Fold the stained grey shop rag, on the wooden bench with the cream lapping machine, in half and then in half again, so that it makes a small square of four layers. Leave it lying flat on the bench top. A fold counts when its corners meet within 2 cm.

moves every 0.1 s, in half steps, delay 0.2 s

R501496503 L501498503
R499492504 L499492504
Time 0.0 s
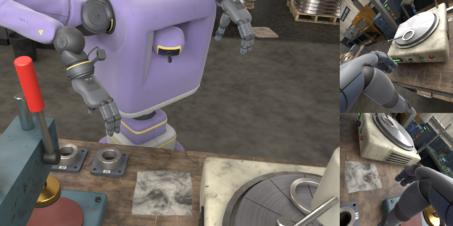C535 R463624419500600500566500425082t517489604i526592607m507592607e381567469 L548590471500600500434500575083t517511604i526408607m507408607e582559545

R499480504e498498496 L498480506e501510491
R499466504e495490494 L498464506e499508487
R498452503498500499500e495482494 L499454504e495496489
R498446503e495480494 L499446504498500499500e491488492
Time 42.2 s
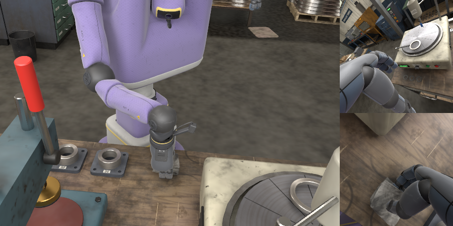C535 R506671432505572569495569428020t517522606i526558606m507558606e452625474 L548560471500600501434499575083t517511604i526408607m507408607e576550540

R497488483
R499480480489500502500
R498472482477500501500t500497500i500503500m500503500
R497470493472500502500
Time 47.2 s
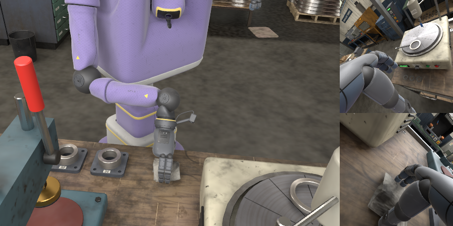C535 R506675432500600500488500401075t517498606i526589607m507589607e439634488 L548560471500600501434499575083t517511604i526408607m507408607e576550540

R497502508t502526491i500477495m500489498
R497502508t502523489i500473492m500481496
R499500509t501511494i500479494m500487497
R500498510t500497501i500492498m500498500
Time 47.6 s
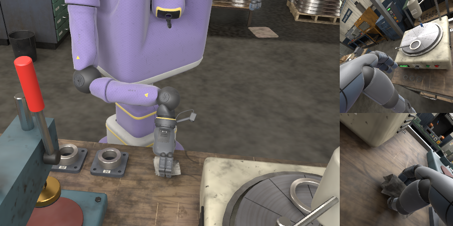C535 R506675433500600500488500401020t518533604i526569607m507569607e439635488 L548560471500600501434499575083t517511604i526408607m507408607e576550540

Rt498478505i500508501m500511501e499498494
R499498504t498467505i500517501m500517501
Rt499468503i500517501m500517501
Rm500515501
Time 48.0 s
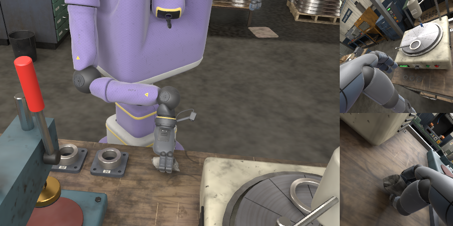C535 R506675435500600500488500401011t518533602i526560605m507560605e438635489 L548560471500600501434499575083t517511604i526408607m507408607e576550540

Rt500486499m500505500
Rt500494499
Rt499500500
Rt500503500
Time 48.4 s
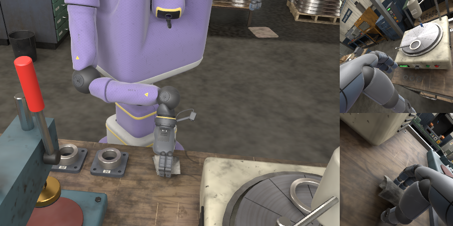C535 R506675435500600500488500401059t517502606i526577606m507577606e438635488 L548560471500600501434499575083t517511604i526408607m507408607e576550540

Rt500500501i500503500m500504500
hold
R498496499t500496500i500505500m500507500
R499496497m500507501
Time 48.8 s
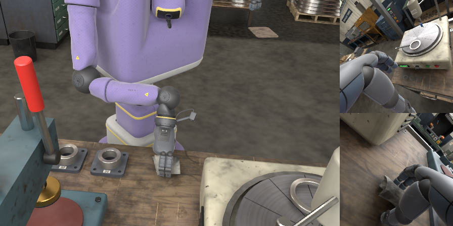C535 R506675435500600500488500401060t517502605i526577606m507577606e438635488 L548560471500600501434499575083t517511604i526408607m507408607e576550540

R499494494t500495500i500505500m500507500
R499492497m500504500
R499490497m500502500
R499486497
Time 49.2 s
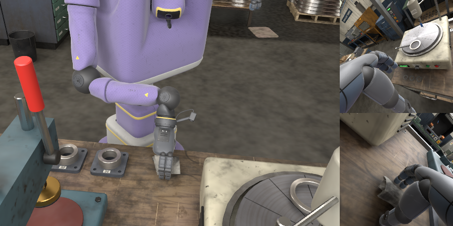C535 R506675434500600500488500401070t517498606i526584607m507584607e438635488 L548560471500600501434499575083t517511604i526408607m507408607e576550540

R500480500
R499470502
R498460503
R499450504
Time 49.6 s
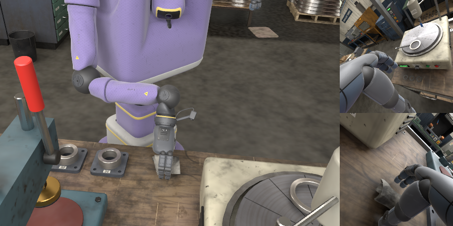C535 R506673433500600500488500401075t517495606i526586606m507586606e438634487 L548560471500600501434499575083t517511604i526408607m507408607e576550540

R501450506
R499466504
hold
hold
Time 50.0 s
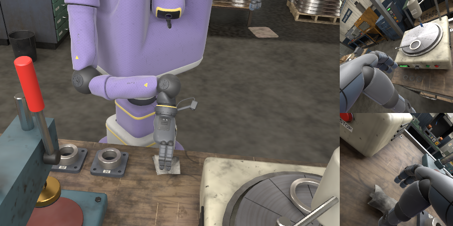C535 R506663434500600500488500401075t517495606i526586606m507586606e439634486 L548560471500600501434499575083t517511604i526408607m507408607e576550540

hold
hold
R500494500506500499500t500503500i500496500m500496500
R501490496513498499500t500506501i500495500m500497500
R501490496514498500500t500503500i500495500m500495500
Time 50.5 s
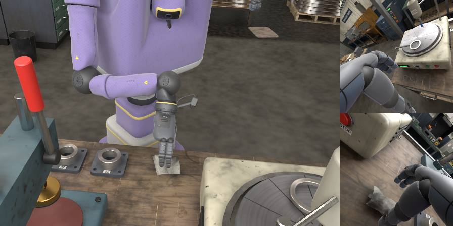C535 R506662434500600500488500401075t517495606i526586606m507586606e439633486 L548560471500600501434499575083t517511604i526408607m507408607e576550540

R501490496513498499500t500503499i500495500m500495500
R499492497514498497500i500495500m500495500
R499492494514500497500t500507499i500495500m500495500
R501492496516500499500t500505500i500495500m500495500
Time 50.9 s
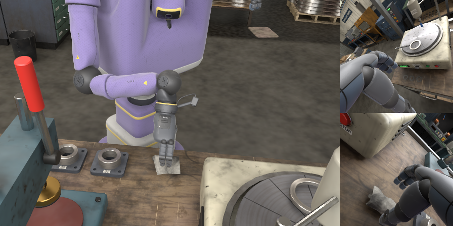C535 R506661433500600510489510401065t517500606i526580606m507580606e441632484 L548560471500600501434499575083t517511604i526408607m507408607e576550540

R501492496516500499500t500506500i500495500m500495500
R501494496513498499500t500506500i500495500m500495500
R499494494513498499500i500495500m500495500
R498498496514498497500t500505500i500495500m500495500
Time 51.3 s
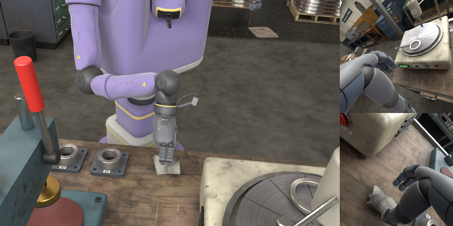C535 R506659432502598522490522403053t517505605i526574606m507574606e443631481 L548560471500600501434499575083t517511604i526408607m507408607e576550540

R501498496514500497500t500505500i500495500m500495500
R501498496514500500500i500495500m500495500
R501500496514498500500t500509500i500495500m500495500
R499502497514498497500t500504500i500495500m500495500
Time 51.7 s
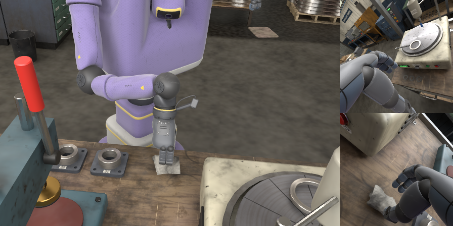C535 R507659430503595532491532406041t517511605i526569606m507569606e445630479 L548560471500600501434500575083t517511604i526408607m507408607e576550540

R499504497514498497500t500509500i500495500m500495500
R499504494513500499500t500503500i500495500m500495500
R501504496513500499500t500508500i500490500m500490500
R499506497514498497500t500503500i500495500m500495500
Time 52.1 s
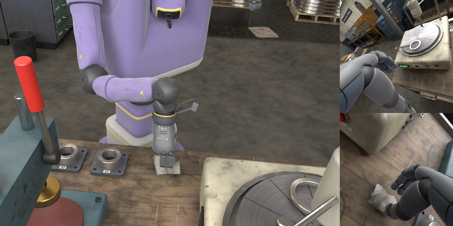C535 R507660429503591542493542410029t517518605i526563606m507563606e447628477 L548560471500600501434499575083t517511604i526408607m507408607e576550540

R499508497516498499500t500503500i500495500m500495500
R501508496514500500500t500503500i500495500m500495500
R501508496513500499500t500503500
R499508497514498497500t500504500i500495500m500495500
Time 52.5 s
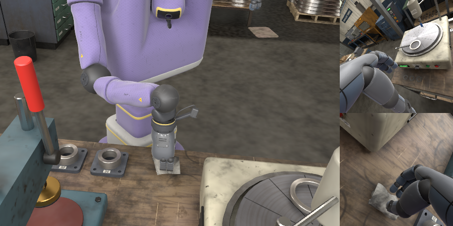C535 R507662428504585552494552415016t517523606i526555606m507555606e450626475 L548560471500600501434500575083t517511604i526408607m507408607e576550540

R499508497514498497500t500504500i500495500m500495500
R501514506t500505500i500495500m500495500
R501518513t500505500i500495500m500495500
R499520516t500505500
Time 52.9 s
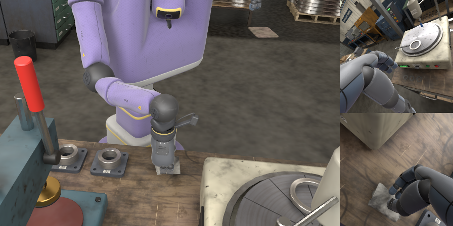C535 R507664427504579561495561421006t517527606i526549607m507549607e452624473 L548560471500600501434500575083t517511604i526408607m507408607e576550540

R500518514t500505500
R501520513t500505500
R502518511t500507498i500495498m500497499
R500516510497500501500t502519492i500486493m500492497
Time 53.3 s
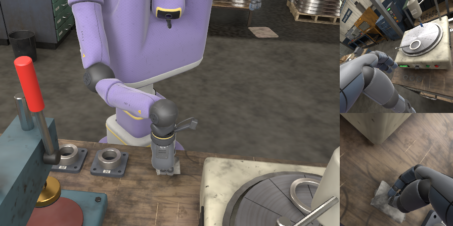C535 R507669429504579562495562421000t517533606i526544607m507544607e452625475 L548560471500600501434500575083t517511604i526408607m507408607e576550540

R499514512t504529484i500479487m500487494
R500512510493500500500t504530482i500479485m500488493
R500508507492500502500i500480486m500489494
R499502504494500501500
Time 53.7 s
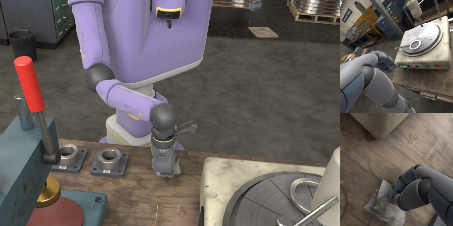C535 R507673431504579561495561421000t517537605i526541606m507541606e451627477 L548560471500600501434499575083t517511604i526408607m507408607e576550540

Ri500481487
hold
hold
hold
